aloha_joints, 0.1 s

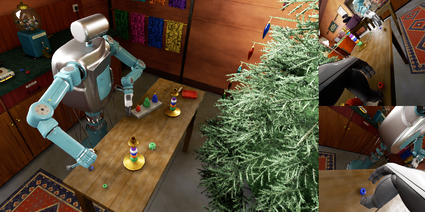R joints 96 89 -121 81 125 -83 -136, 260 -523 44, 0 0 -100, -43 90 0, 50, tips 15 14 125, 24 79 126, 7 79 125. L joints 54 20 -84 120 32 -68 31, 317 -62 44, 0 0 -100, -43 90 0, 50, tips 15 -14 125, 24 -79 125, 6 -79 125. Torso joints 321. Base. Camera 704 -1074 1010, -12 76 -64, 98 21 6
[0.951, 0.347, -1.463, 2.088, 0.563, -1.194, 0.537, 0.52, 0.015, -0.014, 0.125, 0.024, -0.079, 0.125, 0.006, -0.079, 0.125, 1.670, 1.560, -2.118, 1.418, 2.182, -1.442, -2.366, 0.52, 0.015, 0.014, 0.125, 0.024, 0.079, 0.126, 0.007, 0.079, 0.125, 0.321, 0.000, 0.000, 0.000]

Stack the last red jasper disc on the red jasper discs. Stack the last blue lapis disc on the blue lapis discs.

[0.948, 0.348, -1.464, 2.085, 0.561, -1.190, 0.536, 0.51, 0.015, -0.017, 0.125, 0.024, -0.077, 0.125, 0.006, -0.077, 0.125, 1.666, 1.558, -2.120, 1.416, 2.184, -1.437, -2.368, 0.51, 0.015, 0.017, 0.125, 0.024, 0.077, 0.126, 0.007, 0.077, 0.125, 0.321, 0.000, 0.000, 0.000]
